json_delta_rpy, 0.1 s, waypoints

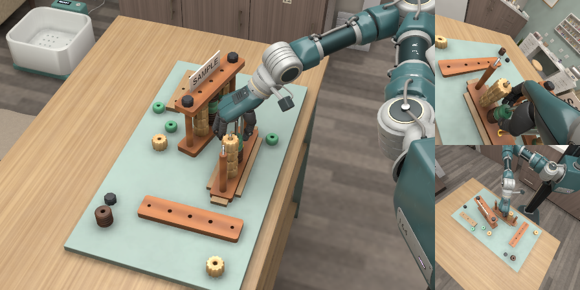R 327 -417 113, 0 0 -100, 100 1 0, 27, tips 15 22 125, 23 63 126, 6 64 125, -10 43 56, -22 42 51. Base. Camera 553 494 1064, -14 -68 -72, -98 20 0

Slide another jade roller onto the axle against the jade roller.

{"arm": {"position": {"x": 0.0, "y": -0.2, "z": 0.6}, "rotation": {"roll": 0.2, "pitch": 0.4, "yaw": 0.1}, "grip": 0.12, "thumb": {"thumb_x": 1.1, "thumb_y": 10.5, "thumb_z": -1.8}, "index": {"index_x": -0.7, "index_y": -5.6, "index_z": -1.8}, "middle": {"middle_x": 0.2, "middle_y": -3.5, "middle_z": -1.3}, "ring": {"ring_x": 0.2, "ring_y": -0.1, "ring_z": -0.3}, "little": {"little_x": 0.5, "little_y": -0.3, "little_z": 0.5}}, "base": {"forward": 0.1, "left": 0.5, "turn_left": 0.0}}
